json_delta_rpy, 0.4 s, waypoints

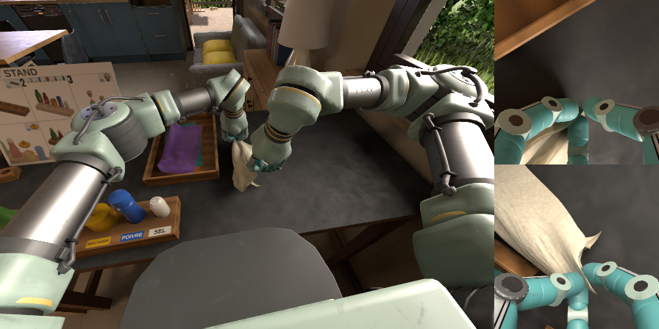R 416 -104 112, 28 14 -95, -96 5 -27, 0, tips 0 -1 139, 9 8 148, -7 6 147. L 634 -61 37, 33 -3 -94, 94 0 33, 5, tips 0 15 147, 8 -3 146, -8 -3 146. Base. Head -10 48. Camera 104 -15 478, 65 -12 -75, -17 -98 0

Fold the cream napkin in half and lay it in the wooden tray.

{"right": {"position": {"x": -0.3, "y": 9.4, "z": 8.9}, "rotation": {"roll": 1.2, "pitch": 0.0, "yaw": 0.1}, "thumb": {"thumb_x": 0.0, "thumb_y": 6.2, "thumb_z": -3.7}, "index": {"index_x": -6.2, "index_y": -6.0, "index_z": -3.5}, "middle": {"middle_x": 3.8, "middle_y": -3.6, "middle_z": -2.3}}, "left": {"position": {"x": 0.1, "y": 0.0, "z": 0.0}, "grip": 0.00, "thumb": {"thumb_x": 0.0, "thumb_y": -0.7, "thumb_z": 0.2}, "index": {"index_x": -4.2, "index_y": 0.2, "index_z": -1.5}, "middle": {"middle_x": 3.1, "middle_y": 0.6, "middle_z": -1.1}}, "base": {"forward": 0.0, "left": 0.1, "turn_left": 0.0}, "head": {"pan": -0.1, "tilt": 0.0}}
